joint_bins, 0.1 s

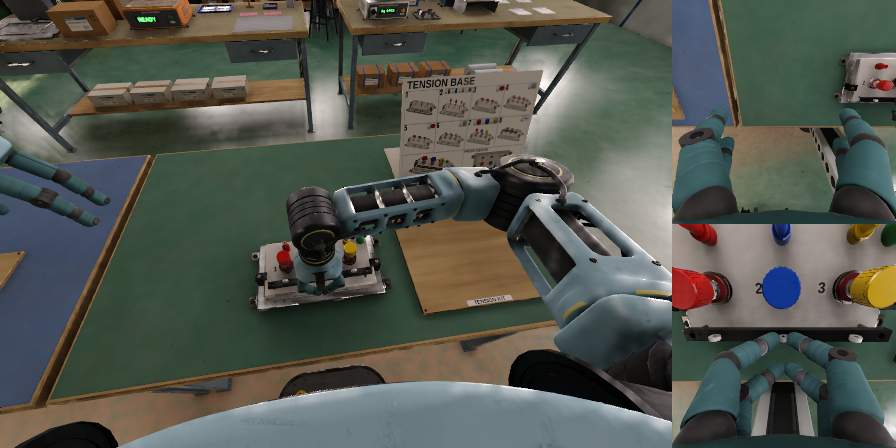R joints 76 21 -90 118 -104 91 6, 323 -3 84, 0 0 -100, 1 -100 0, 6, tips 18 -11 131, 19 11 130, -19 7 129, -19 -6 129. L joints 109 80 -80 113 -75 115 -53, 378 362 310, 0 0 -100, 0 -100 0, 112, tips 19 66 131, 19 -66 131, -19 -66 131, -19 66 131. Torso joints 688. Base. Camera 125 -8 569, 57 -8 -81, -13 -99 0

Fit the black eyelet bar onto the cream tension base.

127 131 129 130 127 125 127 0 128 128 128 128 128 128 128 128 128 128 128 128 128 128 128 128 128 128 128 255 128 128 128 128 128 128 128 128 128 128 128 128 128 128 128 128
